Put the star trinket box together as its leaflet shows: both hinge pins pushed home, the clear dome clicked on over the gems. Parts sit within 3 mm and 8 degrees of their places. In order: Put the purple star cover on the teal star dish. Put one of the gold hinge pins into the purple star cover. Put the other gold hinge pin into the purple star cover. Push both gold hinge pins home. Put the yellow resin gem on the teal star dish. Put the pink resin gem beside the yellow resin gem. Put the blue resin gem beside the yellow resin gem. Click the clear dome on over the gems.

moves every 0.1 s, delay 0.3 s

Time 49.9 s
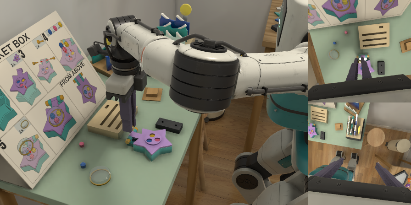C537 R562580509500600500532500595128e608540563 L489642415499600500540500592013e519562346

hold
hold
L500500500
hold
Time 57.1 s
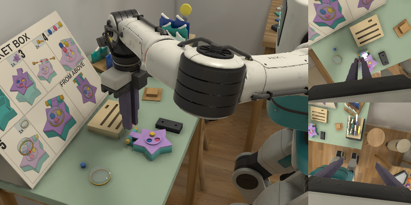C537 R562580509500600500532500595128e608540563 L491640412499600500567501574013e521563343

L511511500500504499500
L504506500
L501502500
hold
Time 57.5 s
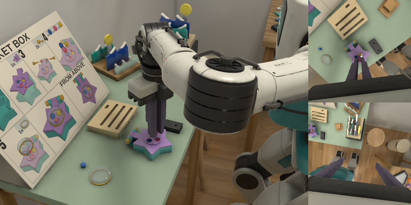C537 R562580509500600500532500595128e608539563 L502646411499600500578500563013e522564340

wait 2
L500501500
L500503500
L500506500
L500507500
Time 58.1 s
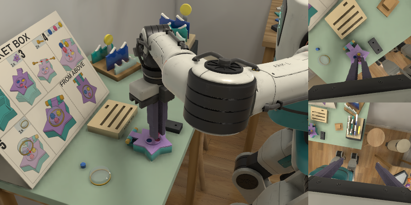C537 R562580509500600500532500595128e608539563 L502647411500600500578500563013e522565340

L500507500
L500505500500501500500
L500503500
L500502500
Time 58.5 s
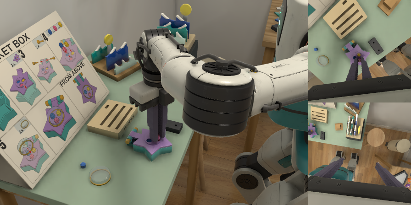C537 R562580509500600500532500595128e608539563 L502649411500600500578500563013e521566340

hold
hold
hold
L500500500500500500506
